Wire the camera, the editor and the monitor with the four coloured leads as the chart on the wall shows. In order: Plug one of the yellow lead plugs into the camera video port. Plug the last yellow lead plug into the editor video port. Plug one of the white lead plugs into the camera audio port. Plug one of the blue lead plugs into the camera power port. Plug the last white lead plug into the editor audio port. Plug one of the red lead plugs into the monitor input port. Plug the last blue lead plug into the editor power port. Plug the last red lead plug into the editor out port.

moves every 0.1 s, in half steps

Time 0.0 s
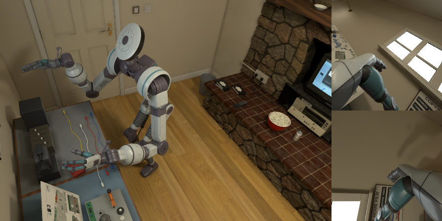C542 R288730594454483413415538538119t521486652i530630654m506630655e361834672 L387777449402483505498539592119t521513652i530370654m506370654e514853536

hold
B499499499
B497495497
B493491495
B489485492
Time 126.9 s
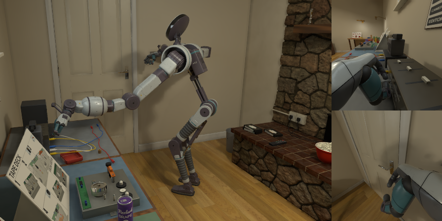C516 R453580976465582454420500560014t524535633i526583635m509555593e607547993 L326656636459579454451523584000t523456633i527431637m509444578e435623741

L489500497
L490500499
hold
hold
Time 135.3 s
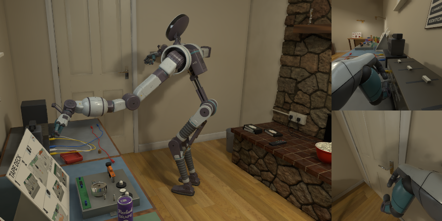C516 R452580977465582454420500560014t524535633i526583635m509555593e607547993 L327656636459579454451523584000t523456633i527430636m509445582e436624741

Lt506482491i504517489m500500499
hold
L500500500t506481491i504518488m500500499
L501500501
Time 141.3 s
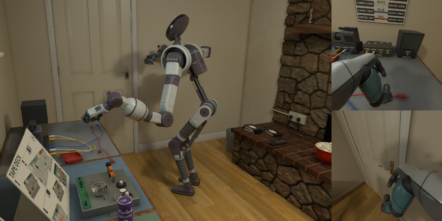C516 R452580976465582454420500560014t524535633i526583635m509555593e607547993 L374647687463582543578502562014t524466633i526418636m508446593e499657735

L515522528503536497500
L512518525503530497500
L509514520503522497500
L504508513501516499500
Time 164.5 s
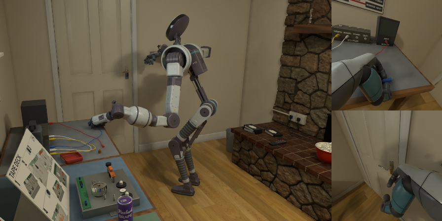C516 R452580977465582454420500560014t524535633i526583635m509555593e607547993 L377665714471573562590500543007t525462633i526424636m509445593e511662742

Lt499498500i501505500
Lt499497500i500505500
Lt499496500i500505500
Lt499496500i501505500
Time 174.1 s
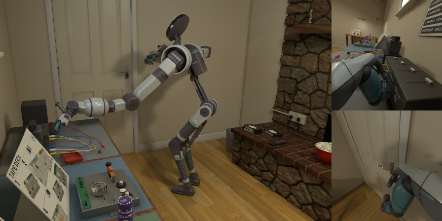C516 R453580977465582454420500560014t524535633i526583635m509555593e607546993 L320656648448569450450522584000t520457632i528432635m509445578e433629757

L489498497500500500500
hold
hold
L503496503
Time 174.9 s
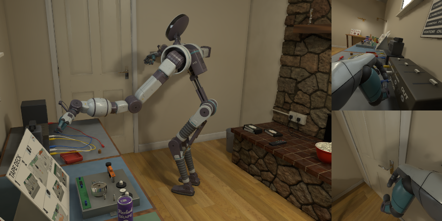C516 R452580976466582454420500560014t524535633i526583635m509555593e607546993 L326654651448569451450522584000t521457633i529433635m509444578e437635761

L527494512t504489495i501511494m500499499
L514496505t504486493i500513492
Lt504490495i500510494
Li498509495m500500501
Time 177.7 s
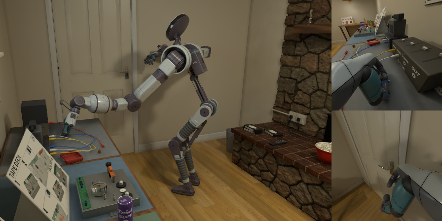C516 R452580977465582454420500560014t524535633i526583635m509555593e607546993 L333664663458589481459500591000t522457633i528432636m509443577e435633768

Lt499500500i499500500
L501504499t500501500i499499500
Li500499500
Lt500501500i500498500
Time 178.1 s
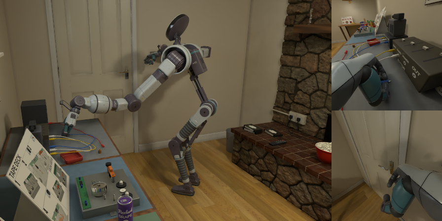C516 R452580976465582454420500560014t524535633i526583635m509555593e607546993 L333664663458589481459500591001t522459633i527431637m509443577e435634768

Lt500503500i500496500
Lt501507500i499491499m500501505
Lt502511502i499488499m500501507
Lt502508500i499491499m500503510
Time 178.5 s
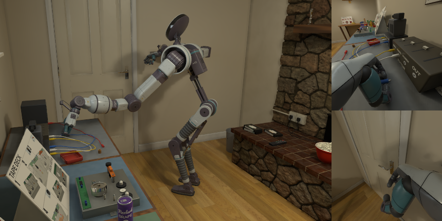C516 R452580976466582454420500560014t524535633i526583635m509555593e607546993 L333665662459589481459500591012t522465633i526422636m509445581e435634768

Lt501504500m500501509
Lt501500500m500500507
L499498501t501498500m500499505
L500484500
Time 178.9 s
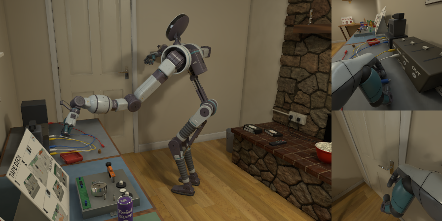C516 R452580976466582454420500560014t524535633i526583635m509555593e607546993 L333665663458589481459500591016t524468633i526418635m509446591e435634768

L501468501t500498500
L511456508
L522456518
L532460528
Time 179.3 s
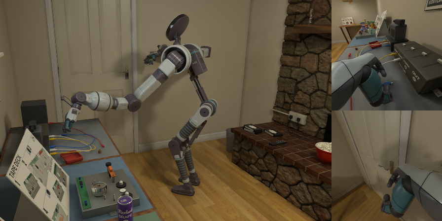C516 R452580976466582454420500560014t524535633i526583635m509555593e607546993 L336656665458589481459500591015t524467634i526418635m509445593e435634770

L537464530
L534474528
L524480518
L513490510
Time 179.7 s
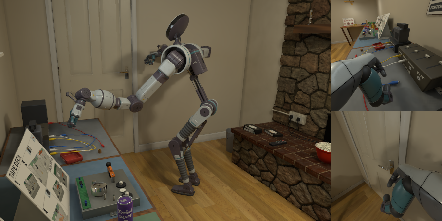C516 R452580977466582454420500560014t524535633i526583635m509555593e607546993 L342651670458589481459500591015t524467634i526418635m509445593e438638776

hold
hold
hold
hold
L490512490499504504500
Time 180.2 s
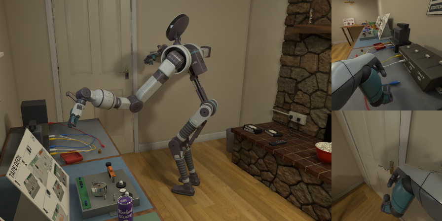C516 R452580976466582454420500560014t524535633i526583635m509555593e607546993 L342651670458589481459500591015t524467634i526418635m509445593e438638777

L483526481496510510500
L475540471495512514500
L473544468493514519500
L477544475495510514500
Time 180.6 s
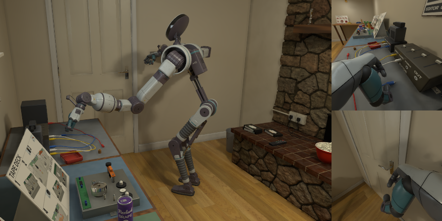C516 R452580976465582454420500560014t524535633i526583635m509555593e607546993 L338656666452586482464500593015t524467634i526418635m509445593e441640773

L487540485496508510500
L494532494
L500526497
L500522500
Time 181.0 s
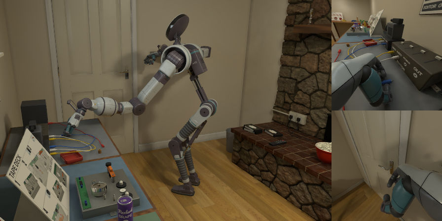C516 R452580976465582454420500560014t524535633i526583635m509555593e607546993 L335664663446582482469500595015t524467634i526418635m509445593e443642771

L500520500
hold
L500512500
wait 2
L500506500i499500500
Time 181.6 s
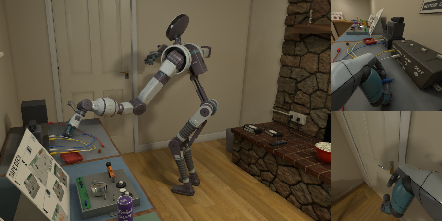C516 R453580977465582454420500560014t524535633i526583635m509555593e607546993 L335665663445582482469500595014t525466633i526418635m509445593e444642771

L500502500t499499500i500501500
Lt499496500i500504500
hold
Lt499496500i500505500
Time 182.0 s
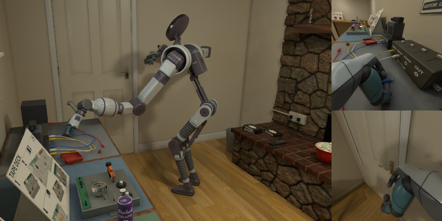C516 R452580976466582454420500560014t524535633i526583635m509555593e607546993 L335665663446582482469500595009t525463633i526421635m509445593e444642771

Li500505500
Lt499498500
Lt499498500i500505500
Lt499497500i500505500
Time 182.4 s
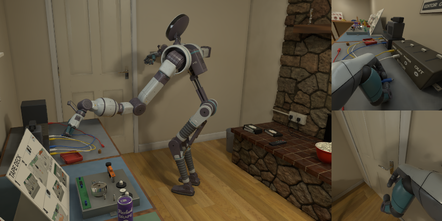C516 R452580977465582454420500560014t524535633i526583635m509555593e607546993 L335665663446582482469500595004t525461633i527427635m509445593e444642771

Lt499496500
Lt499496500i500505500
Lt499496500i500505500
Lt500499499i501502499
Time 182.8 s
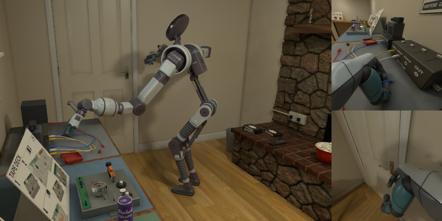C516 R452580977465582454420500560014t524535633i526583635m509555593e607546993 L335665663446582482469500595000t525459634i527431636m509445593e444642771

Lt500496498i501503497m500500497
Lt500494497i501505496m500501496
L499502499
L499496499t500493498i501506498m500500496
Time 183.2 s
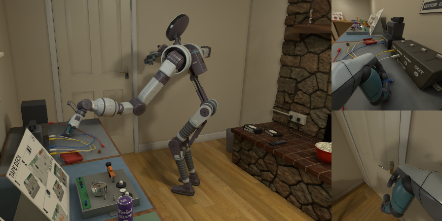C516 R452580977465582454420500560014t524535633i526583635m509555593e607546993 L335665663446582482469500595000t525458632i527431635m509446589e444642771

L500490500m500500496
L500482500t501495498m500500496
L500476500t501497499i501504498m500500496
L500470500i500503498m500500496
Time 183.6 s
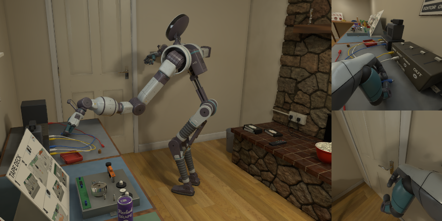C516 R452580976466582454420500560014t524535633i526583635m509555593e607546993 L335661663446582482469500595000t524458633i528431636m509446583e443642771

L500466500t500497499m500499497
L500466500
L499470499
L499478499
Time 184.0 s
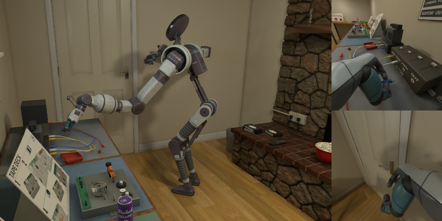C516 R452580976465582454420500560014t524535633i526583635m509555593e607546993 L335655663446582482469500595000t524458633i527431635m509445581e442640772

L500484500
hold
hold
hold
L501502496496498499500
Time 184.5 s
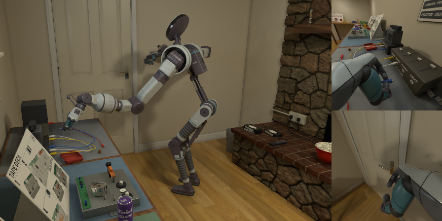C516 R452580976466582454420500560014t524535633i526583635m509555593e607546993 L335654663446582482469500595000t524458633i527431635m509445581e441640772

L501502490489494497500
L503502486483492495500
L503502483481490493500
L505504480480490492500
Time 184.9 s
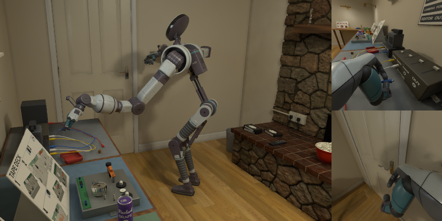C516 R452580976466582454420500560014t524535633i526583635m509555593e607546993 L336654660449582472464510593000t524458633i527431635m509445581e442641770

L504504482481492493500
L504504487486494495500
L503502491490494496500
L501502496
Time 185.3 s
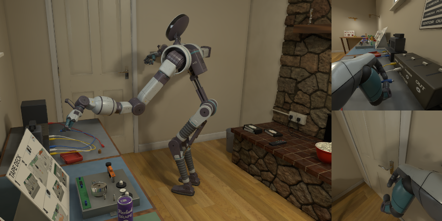C516 R452580976466582454420500560014t524535633i526583635m509555593e607546993 L337655657454580461461521589000t524458633i527431635m509445581e443641768

hold
hold
hold
hold
L486504492499494501500
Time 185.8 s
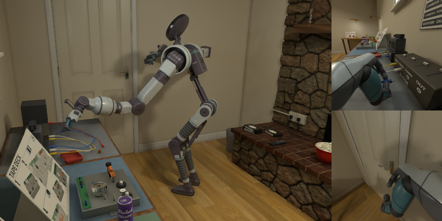C516 R452580976465582454420500560014t524535633i526583635m509555593e607546993 L337655656455580460460522589000t524458633i527431635m509445581e443641768

L470506482497490503500
L460506478499488504500
L463506478499488504500t502497499
L469506484t502496498
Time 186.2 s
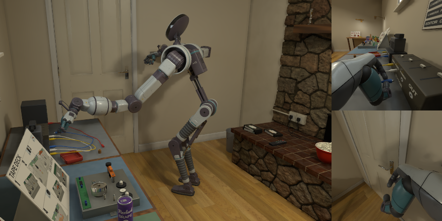C516 R452580976465582454420500560014t524535633i526583635m509555593e607546993 L329656652456578455452522585000t525458633i527431635m509445581e437634763

L474502486499496501500t501497499i500503499
L479500490t501496498
L481498490t501497499
L484500493
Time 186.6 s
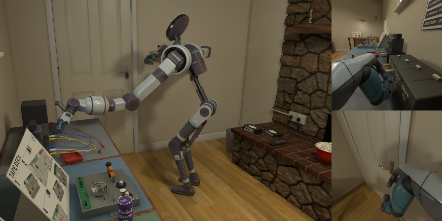C516 R452580976465582454420500560014t524535633i526583635m509555593e607546993 L326656650457578455451522584000t525458633i527431636m509445581e433629760

L487500493
L489498495
L491498497
hold
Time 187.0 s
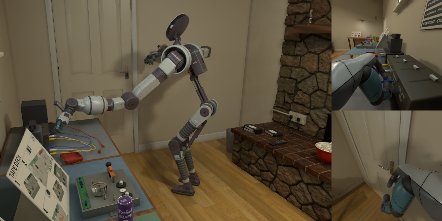C516 R452580976465582454420500560014t524535633i526583635m509555593e607546993 L323656649457578455451522584000t525458633i527431636m509445581e431627758

L497500500
Lt501496499i501504498
Lt501495498m500500499
Li501505497m500499498
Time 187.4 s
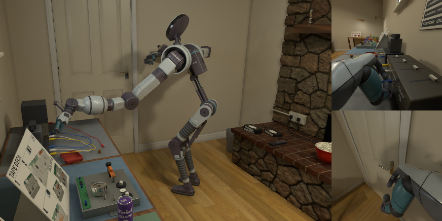C516 R452580976465582454420500560014t524535633i526583635m509555593e607546993 L323656649457578455451522585000t525458633i527431636m509445581e431627758

L499502499t502490495i502510494m500499500
L496502499t502483491i503516490m500500501
Lt503479489i504519488m500501500
L494500497t503479489i504520487m500500499
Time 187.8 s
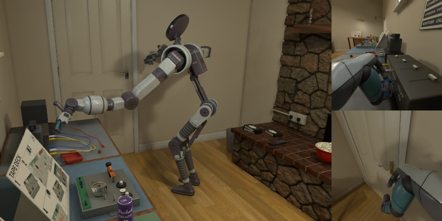C516 R452580976465582454420500560014t524535633i526583635m509555593e607546993 L323656649456578455451522585000t525457633i528431636m509445581e431627758

L496500496
L494500494m500499499
hold
hold
hold
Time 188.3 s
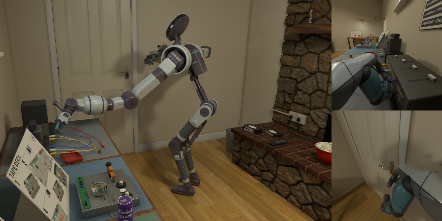C516 R452580977465582454420500560014t524535633i526583635m509555593e607546993 L322656649456578455451522585000t524457633i527431636m509444579e431626757

L494500494
L491500494500498500500
L491498494500496500500
L489498495
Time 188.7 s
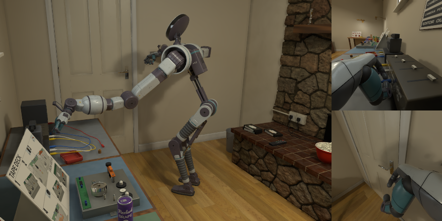C516 R453580977465582454420500560014t524535633i526583635m509555593e607546993 L322656649457578454450522584000t524457633i527431636m509444579e430625757

L487500496501496501500
L487500496
L489502495
L491502494
